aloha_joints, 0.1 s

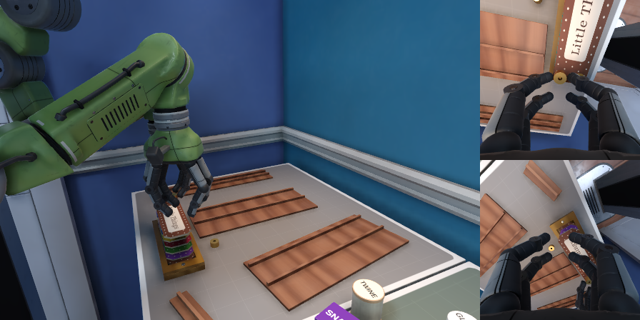R joints -29 -55 74 97 113 155 -9, 290 -80 140, 0 0 -100, -88 47 0, 28, tips 18 -22 147, 18 22 147, -18 22 146, -18 -22 147. L joints -25 -43 46 112 114 155 150, 281 105 93, 0 0 -100, -98 -20 0, 22, tips 19 19 146, 18 -19 147, -18 -19 146, -18 18 146. Torso joints 749. Base. Camera 241 -589 386, 30 90 -31, 94 -33 -5
[-0.435, -0.750, 0.802, 1.962, 1.986, 2.705, 2.622, 0.17, 0.019, 0.019, 0.146, 0.018, -0.019, 0.147, -0.018, -0.019, 0.146, -0.018, 0.018, 0.146, -0.514, -0.967, 1.287, 1.700, 1.980, 2.714, -0.161, 0.22, 0.018, -0.022, 0.147, 0.018, 0.022, 0.147, -0.018, 0.022, 0.146, -0.018, -0.022, 0.147, 0.749, 0.000, 0.000, 0.000]

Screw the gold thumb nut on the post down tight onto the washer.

[-0.436, -0.753, 0.802, 1.962, 1.989, 2.702, 2.613, 0.13, 0.019, 0.016, 0.146, 0.018, -0.016, 0.146, -0.018, -0.017, 0.146, -0.018, 0.016, 0.146, -0.514, -0.967, 1.287, 1.700, 1.980, 2.714, -0.161, 0.22, 0.018, -0.022, 0.147, 0.018, 0.021, 0.147, -0.018, 0.022, 0.147, -0.018, -0.021, 0.147, 0.749, 0.000, 0.000, 0.000]
